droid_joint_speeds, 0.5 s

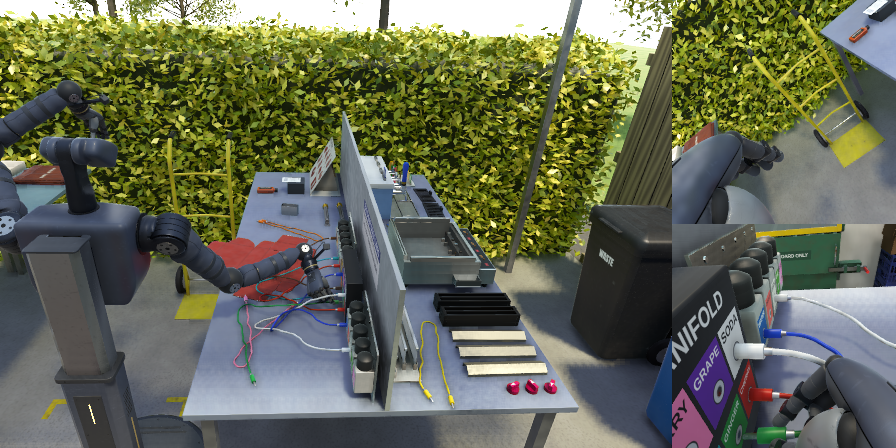R joints 26 21 56 67 -64 -97 139, 247 -736 63, -13 -64 -76, -98 21 0, 1, tips 10 35 124, 16 57 126, 6 46 62, -10 44 55, -22 42 50. L joints 129 33 -82 85 91 -99 52, 530 143 589, 0 0 -100, -100 0 0, 96, tips 15 12 123, 21 -106 124, 4 -106 125, -13 -107 122, -28 -104 102. Torso joints 761. Base. Camera -1118 -630 1081, 89 -7 -45, -6 -100 4

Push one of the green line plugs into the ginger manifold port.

[0.03, 0.06, 0.01, -0.11, 0.00, 0.03, 0.04, 1.00, 0.000, 0.000, 0.000, 0.000, 0.000, 0.000, 0.000, 0.000, 0.000, 0.000, 0.000, 0.000, 0.000, 0.000, 0.000, 0.00, 0.00, 0.00, 0.00, 0.00, 0.00, 0.00, 0.00, 0.000, 0.000, 0.000, 0.000, 0.000, 0.000, 0.000, 0.000, 0.000, 0.000, 0.000, 0.000, 0.000, 0.000, 0.000, 0.000, 0.000, 0.000, 0.000]
